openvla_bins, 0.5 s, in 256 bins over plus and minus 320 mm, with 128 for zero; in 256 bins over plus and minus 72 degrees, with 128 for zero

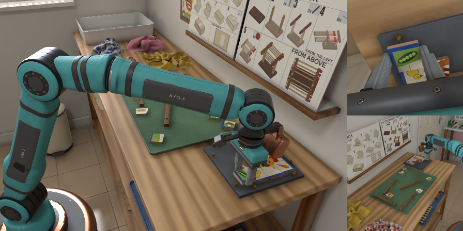R 204 171 835, 0 84 55, -36 -51 78, 48. Camera 646, 0 -84 -55

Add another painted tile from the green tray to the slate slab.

128 129 129 128 128 128 106
